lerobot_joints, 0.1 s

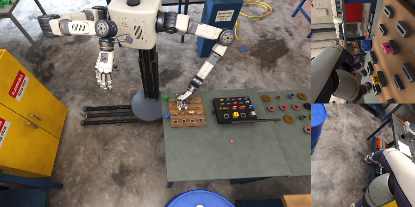R joints 113 18 -84 100 -103 94 -98, 521 19 1380, 0 0 -100, 100 0 0, 96, tips 15 -12 123, 21 106 124, 4 106 125, -13 107 122, -28 104 102. L joints -34 77 -23 109 -106 -19 100, 385 380 939, 73 21 -65, -32 95 -5, 5, tips 15 -32 124, 15 -61 126, 6 -44 74, -10 -41 66, -21 -39 59. Torso joints 891. Base. Camera 977 354 2019, -48 -14 -86, -21 98 -4
{"right_j1.pos": 113.2, "right_j2.pos": 17.7, "right_j3.pos": -84.5, "right_j4.pos": 100.3, "right_j5.pos": -102.8, "right_j6.pos": 93.5, "right_j7.pos": -98.4, "right_grip.pos": 100, "right_thumb_x.pos": 15.0, "right_thumb_y.pos": -12.0, "right_thumb_z.pos": 123.1, "right_index_x.pos": 21.1, "right_index_y.pos": 105.6, "right_index_z.pos": 124.2, "right_middle_x.pos": 4.0, "right_middle_y.pos": 106.3, "right_middle_z.pos": 125.3, "right_ring_x.pos": -12.5, "right_ring_y.pos": 106.7, "right_ring_z.pos": 121.6, "right_little_x.pos": -28.1, "right_little_y.pos": 104.4, "right_little_z.pos": 102.2, "left_j1.pos": -34.3, "left_j2.pos": 76.7, "left_j3.pos": -22.9, "left_j4.pos": 109.4, "left_j5.pos": -106.0, "left_j6.pos": -18.6, "left_j7.pos": 99.9, "left_grip.pos": 5, "left_thumb_x.pos": 14.7, "left_thumb_y.pos": -32.4, "left_thumb_z.pos": 124.1, "left_index_x.pos": 15.5, "left_index_y.pos": -61.2, "left_index_z.pos": 125.5, "left_middle_x.pos": 6.3, "left_middle_y.pos": -43.8, "left_middle_z.pos": 74.4, "left_ring_x.pos": -9.9, "left_ring_y.pos": -40.6, "left_ring_z.pos": 65.9, "left_little_x.pos": -21.2, "left_little_y.pos": -39.3, "left_little_z.pos": 59.4, "t1.pos": 891.2, "forward.pos": 0.0, "left.pos": 0.0, "turn_left.pos": 0.0}

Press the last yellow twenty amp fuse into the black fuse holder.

{"right_j1.pos": 113.2, "right_j2.pos": 17.7, "right_j3.pos": -84.5, "right_j4.pos": 100.2, "right_j5.pos": -102.8, "right_j6.pos": 93.6, "right_j7.pos": -98.4, "right_grip.pos": 100, "right_thumb_x.pos": 14.9, "right_thumb_y.pos": -12.0, "right_thumb_z.pos": 123.1, "right_index_x.pos": 21.1, "right_index_y.pos": 105.6, "right_index_z.pos": 124.3, "right_middle_x.pos": 3.9, "right_middle_y.pos": 106.3, "right_middle_z.pos": 125.3, "right_ring_x.pos": -12.6, "right_ring_y.pos": 106.7, "right_ring_z.pos": 121.6, "right_little_x.pos": -28.1, "right_little_y.pos": 104.3, "right_little_z.pos": 102.2, "left_j1.pos": -37.5, "left_j2.pos": 79.3, "left_j3.pos": -20.4, "left_j4.pos": 111.5, "left_j5.pos": -101.8, "left_j6.pos": -19.8, "left_j7.pos": 97.2, "left_grip.pos": 5, "left_thumb_x.pos": 15.4, "left_thumb_y.pos": -33.1, "left_thumb_z.pos": 124.2, "left_index_x.pos": 15.4, "left_index_y.pos": -60.7, "left_index_z.pos": 125.7, "left_middle_x.pos": 6.7, "left_middle_y.pos": -42.9, "left_middle_z.pos": 74.2, "left_ring_x.pos": -9.9, "left_ring_y.pos": -40.7, "left_ring_z.pos": 66.1, "left_little_x.pos": -20.9, "left_little_y.pos": -39.3, "left_little_z.pos": 59.4, "t1.pos": 891.1, "forward.pos": 0.0, "left.pos": 0.0, "turn_left.pos": 0.0}
